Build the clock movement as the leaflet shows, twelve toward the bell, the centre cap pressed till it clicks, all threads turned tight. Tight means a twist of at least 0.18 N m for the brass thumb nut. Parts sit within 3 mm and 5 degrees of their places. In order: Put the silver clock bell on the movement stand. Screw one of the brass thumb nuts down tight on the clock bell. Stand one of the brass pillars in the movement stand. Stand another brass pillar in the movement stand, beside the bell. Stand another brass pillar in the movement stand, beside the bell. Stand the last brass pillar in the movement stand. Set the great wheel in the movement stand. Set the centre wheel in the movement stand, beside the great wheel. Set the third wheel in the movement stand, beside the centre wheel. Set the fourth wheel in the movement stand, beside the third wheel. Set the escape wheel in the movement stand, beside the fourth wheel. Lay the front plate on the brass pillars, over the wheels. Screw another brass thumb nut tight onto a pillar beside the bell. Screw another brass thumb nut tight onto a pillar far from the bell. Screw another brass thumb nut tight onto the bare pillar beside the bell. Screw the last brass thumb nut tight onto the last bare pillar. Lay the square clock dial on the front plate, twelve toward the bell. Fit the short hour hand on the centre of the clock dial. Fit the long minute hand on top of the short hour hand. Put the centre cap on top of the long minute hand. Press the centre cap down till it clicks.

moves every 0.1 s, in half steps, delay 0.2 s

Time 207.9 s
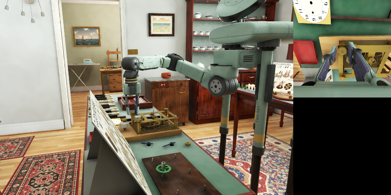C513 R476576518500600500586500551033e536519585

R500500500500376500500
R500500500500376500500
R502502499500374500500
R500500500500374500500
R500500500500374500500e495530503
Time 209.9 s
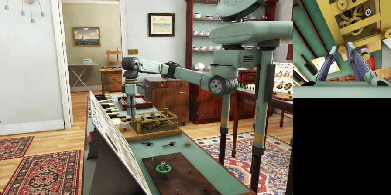C513 R476576517500600500497500400025e533530586

hold
R501500502500508500500
R501500502500550500500
R501500502502594499500
R500500500502620499500
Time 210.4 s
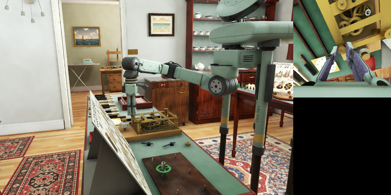C513 R476576517500600499483499401023e533530586

R500500500500626500500
R500500500500624500500
R500500500500626500500
R498500501500624500500
R498500501500622500500
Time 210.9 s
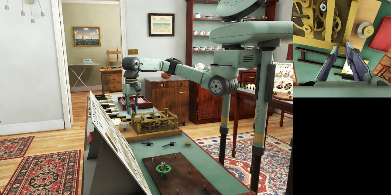C513 R476576518500600500404500471023e535523586

R497500499500626500500
R497500499500624500500
R497500499500626500500e505472492
R497500499500626500500e502486496
R496500500500624500500
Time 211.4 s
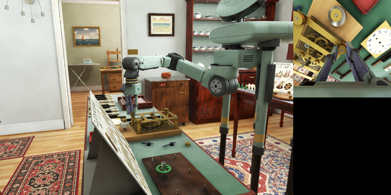C513 R476576518500600500432500573023e537515584

R496500500500626500500e497504499
R497500502500624500500e498506501
R497498502500628500500e498512504
R497498502500628500500e498504501
R498498501501626502500
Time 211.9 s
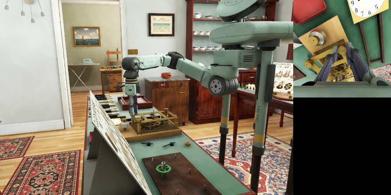C513 R476576517500600500535500594023e537515584

R498498501501626502500e500500500
R498498501501626502500
R498498501500626500500e504484495
R498498501500620500500
R498498501500574500500
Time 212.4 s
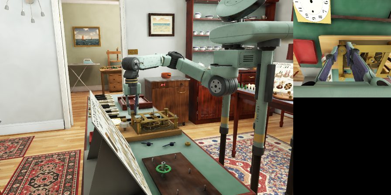C513 R476576517500600500600500508023e537513583

R498498501500530500500
hold
hold
R498498501500498500510
hold
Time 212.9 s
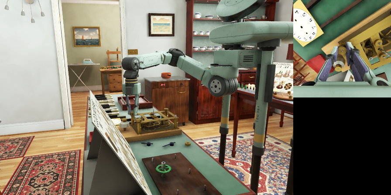C513 R476576517500600500597500474023e538510583

hold
R500500500500500500500
R500500500500492500500
R500500500500450500500
R500500500500404500500
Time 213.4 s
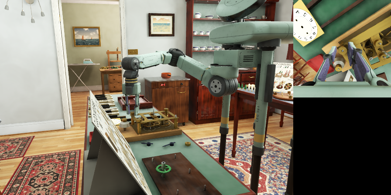C513 R476576518500600500597500476033e538510583

R500500500500382500500
R500500500500376500500
R500500500500374500500e488542507
R500502500500376500500
R500502500500374500500
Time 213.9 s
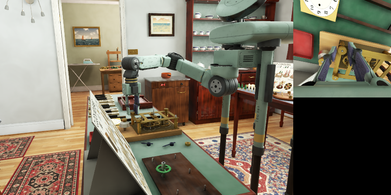C513 R476575518500600500574500568033e536518585

R500500500501374502500
R500498500501376502500
R502500499500376500500
R500500500500374500500
R500502500500376500500
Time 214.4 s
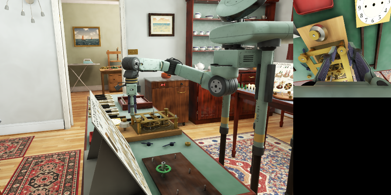C513 R476575518500600500470500595033e534526586

R500500500500376500500e495514499
R500500500500374500500e499498498
R500500500500374500500
R500500500500378500500
R500500500500374500500e499496498
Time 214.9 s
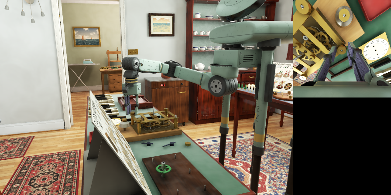C513 R476576518500600500401500515033e534529586

R500500500500374500500e501484497
R500500500500374500500
R500500500500376500500
R500500500500376500500e503492501
R500500500500382500477
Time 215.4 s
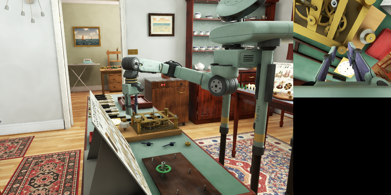C513 R476576518500600500444500417033e533530586

R500500500501424502500
R500502500500470500500
hold
R500500500500500500500
hold
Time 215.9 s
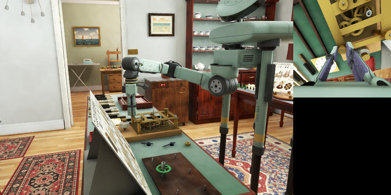C513 R476576518500600500496500400024e533529586

R500500500500508500500
R500500500500550500500
R500500500500596500500e506474499
R500500500500622500500
R498500501500624500500
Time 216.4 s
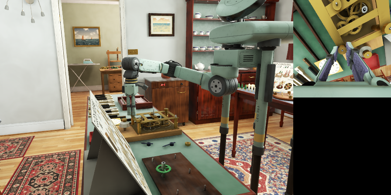C513 R476576518500600500463500407023e534527586

R498498501500626500500
R497498499500624500500
R497498499500624500500
R497498499500626500500
R497498499500626500500
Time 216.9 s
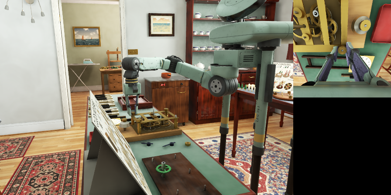C513 R476576518500600499400500492023e536519585

R497498499500626500500e504480495
R496498500500624500500e501492497
R497498502500626500500e499498498
R497498502500626500500e497504499
R497498502500628500500
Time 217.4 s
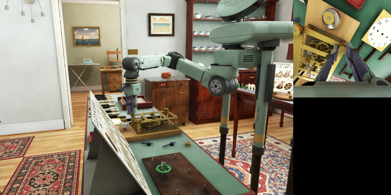C513 R476576517500600500449500586023e537515584

R497498502500626500500e499500498
R497498502502624499500e497502499
R497498502502624499500e501492497
R498498504501624502500e500500500
R498498504501626502500
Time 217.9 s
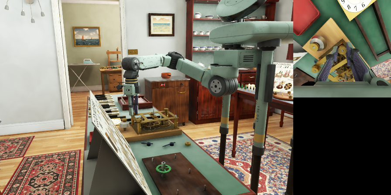C513 R476576517501600500556500583023e537514584

R499498503500624500500e499508503
R500496500500624500500e497504499
R499496498500618500500
R499498498500578500500
R498498501500534500500
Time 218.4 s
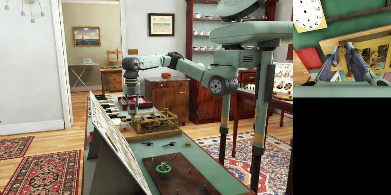C513 R476576517500600500599500489024e537514584

hold
R500496500
R500496500500500500510
hold
hold
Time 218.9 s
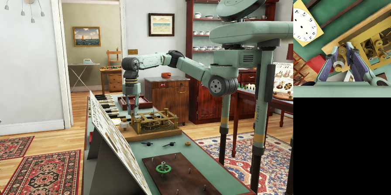C513 R476576518500600500597500475023e538512583

hold
R500496500
R500474500
R500448500
R500434500
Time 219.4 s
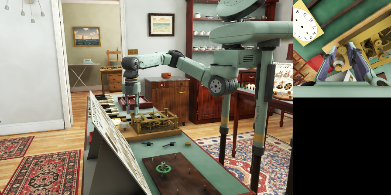C513 R476574518500600500597500475033e538511583

R500440500
R500464500
hold
hold
hold
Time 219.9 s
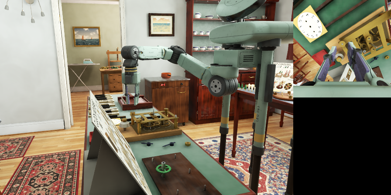C513 R476562518500600500597500475033e539506581

R500500500 B500499500
B501496500
B503493500
B505489500
B506485500
B507480500
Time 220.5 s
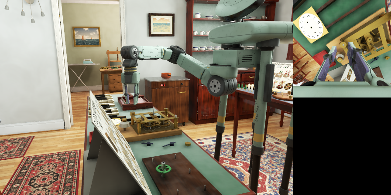C513 R474562520500600500597500475033e538506584

B508477500
B510474500
B511471500
B512468500
B513465500
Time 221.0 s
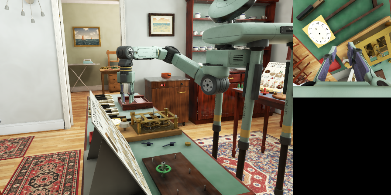C513 R466562530500600500597500475033e530506594

B514463500
B515461500
B515459500
B516456500
B516456499
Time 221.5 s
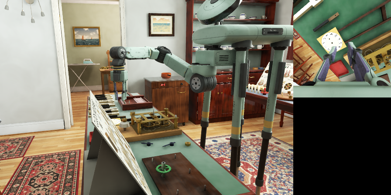C513 R454562548500600500597500475033e518506612

B517455499
B517454500
B517454500
B517454500
B518454500
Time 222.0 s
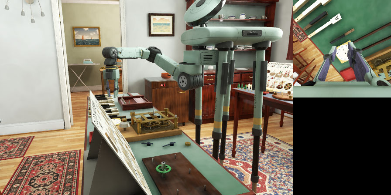C513 R439562569500600500597499475033e503506632

B517454500
B517455500
B516457500
B515459500
B515461500
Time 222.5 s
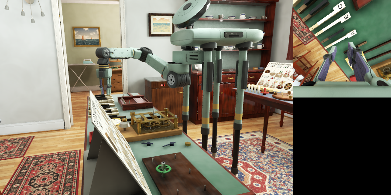C513 R425562589500600500597500475033e489506653

B514463500
B513465500
B511469500
B511472500
B510475500
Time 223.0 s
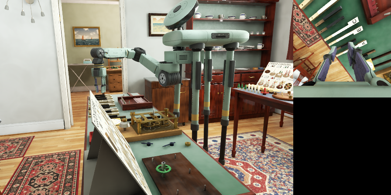C513 R413562606500600500597500475033e477506669

B508478500
B506481500
B505486500
B504490500
B503494500
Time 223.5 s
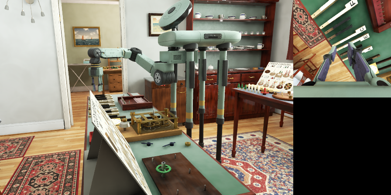C513 R407562615500600500597500475033e470506679

hold
hold
hold
R516500481500480500504e489526504
R536500462500460500500e484538508
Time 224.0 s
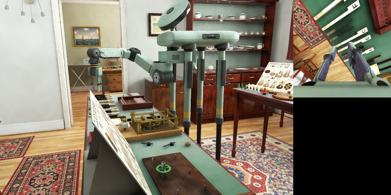C513 R406562616500600500597500475033e469506680

R558502437500436500500e478532499
R573500419500418500500
R583500408500406500500
R590502402500398500500
R594502399501394497500
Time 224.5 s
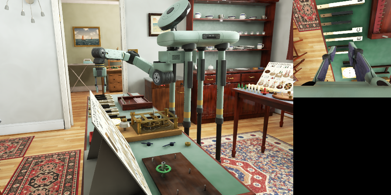C513 R421562600500600500594500534037e463512678

R593500398501394497500
R593500398499394498500e443504429
R591500399499396498500
R590500402499398498500
R591502399499396498500
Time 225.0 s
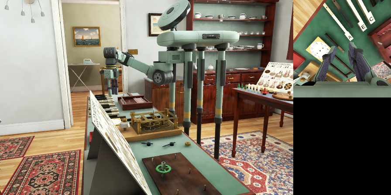C513 R445562573500600501527499596037e449514662

R593502398499396498500
R593500398499394498500e452516366
R591500399499396498500e462520359
R593502398497394499500e476518351
R589502400497398499500e491516354
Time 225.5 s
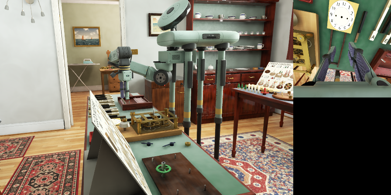C513 R469562547500600501437499578037e437516629

R591500399499396498500e504514351
R591500399499396498500e518516351
R593500398499394498500e531510358
R589502400497398499500e544502371
R591500399497396499500
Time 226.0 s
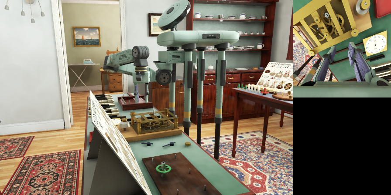C513 R493562521500600501400500495037e439520590

R592500396497396499500
R592500396497394499500e576488389
R588502398498396501500e581486402
R589500400497398499500
R589512400497398499500
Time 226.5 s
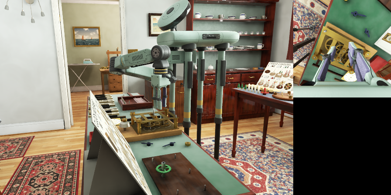C513 R517563494499600501446500416037e457519559

R585524400497400499500
R569544417497416499500
R554562435497434499500
R534580456497456499500
R517584471497476499500
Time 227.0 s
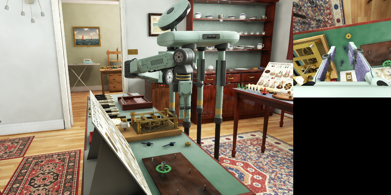C513 R538571472500600501523501403037e479526539

R505576485497488499500
R500556493
R499532498
R497512499
R497500499500500500500
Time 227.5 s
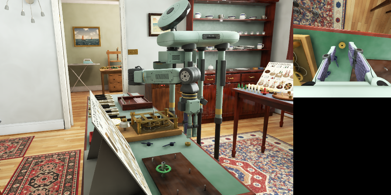C513 R540587469500600500535500406037e481534537

hold
hold
R497524499
R496546500
R496552500
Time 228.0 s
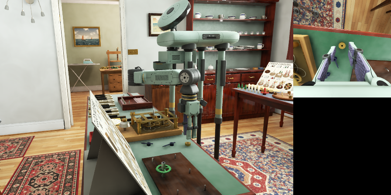C513 R540589468500600500535500406037e481535537

R499540498500500500473
R500524500
hold
hold
hold
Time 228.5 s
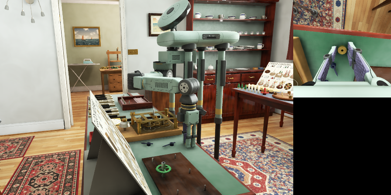C513 R539598468500600500535500406025e480539537

hold
hold
hold
R500496500
R500478500
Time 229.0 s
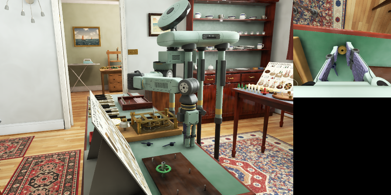C513 R539598469500600500535500406023e480539537

R500452500
R501418502500498500500
R500392504500492500500
R495382519500470500500
R489390537500444500500
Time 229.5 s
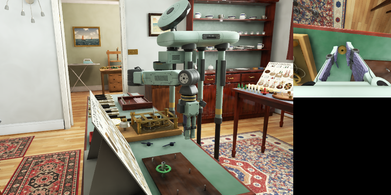C513 R539582469500600499537499407023e481531538

R485414553501420502500e471448529
R486446562501408502500e463462532
R484472566503400501500e457488530
R483490564503398501500e456500531
R482500567503396501500e455486538
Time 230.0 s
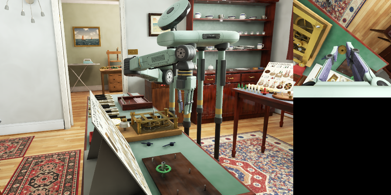C513 R536562482500600499588499452023e473521544

R483506569502394499500e454492539
R482514567502398499500e456518531
R483524561502404499500
R487534545503430501500
R495538526501460502500
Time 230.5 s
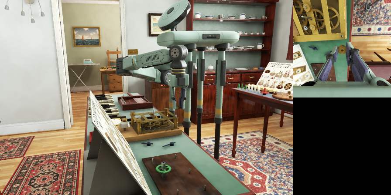C513 R531564499501600499591500541023e461523553

R500528512500482500500
hold
hold
hold
R497506499
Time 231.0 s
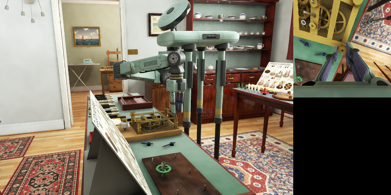C513 R531570503500600500582500557023e459527555

R496514498
R497518499
R500514500
R500508500
R500504500
hold
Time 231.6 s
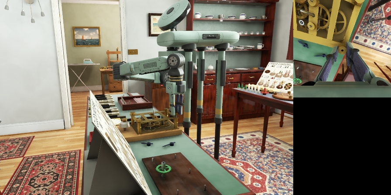C513 R530573503500600500582500557023e458528555

hold
R500510500
R500518500500508500500
R500514500500546500500
R498504501500590500500
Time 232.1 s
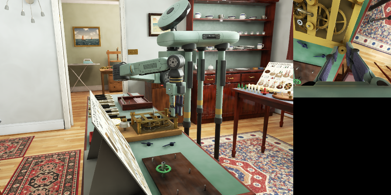C513 R531575502501600500583500555023e458529555

R498504501500614500500
R500504500500620500500
R500504500500616500500
R500504500500618500500
R500504500502618499500
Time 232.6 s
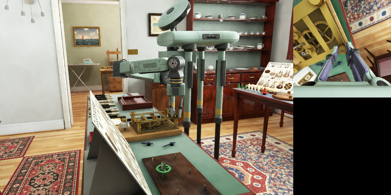C513 R530575503500600499594500466023e458523556

R500504500500618500500
R500504500500618500500
R500504500500622500500
R501504497500622500500e504474507
R501504497500620500500e501502497
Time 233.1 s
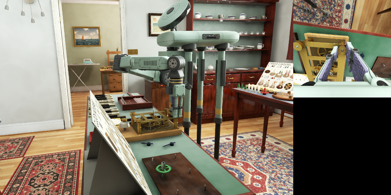C513 R530575503500600500518500402023e459515559

R501504497500620500500
R499504498500618500500e499504498
R499504498500620500500e499504498
R498504497500618500500
R498504497500620500500e500502500
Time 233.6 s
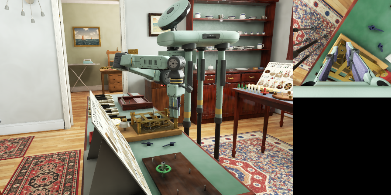C513 R531575503500600500423500436023e459515558

R498504497500622500500e499506498
R498504497500622500500e499506498
R498504497500620500500e499504498
R496504498500618500500
R496504498500620500500e497504502
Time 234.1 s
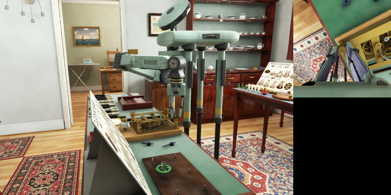C513 R531575503500600500406500535023e460515558

R497504499500620500500e498504501
R497504499500618500500e502492503
R497504499500618500500e498502501
R497502499500612500500e499506498
R497502499500572500500
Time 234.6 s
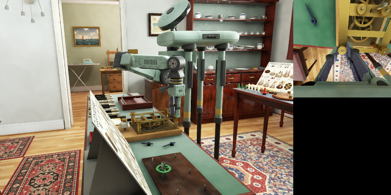C513 R531575503500600500485500599023e460514559

R497502499500530500500
hold
hold
R498502501501500502510
hold
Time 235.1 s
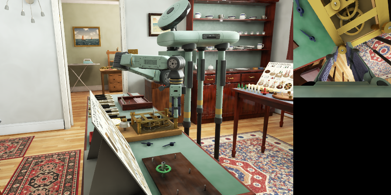C513 R531575502501600500518500598023e460514559

R498502501
hold
R500500500499490498500
R500500500499450498500
R500500500500406500500
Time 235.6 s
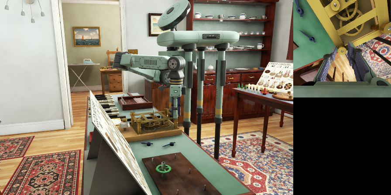C513 R530576503500600500515500599033e460514559

R500500500500382500500
R501500497500376500500
R500500500500374500500e497538488
R500502500498374501500
R500502500500376500500
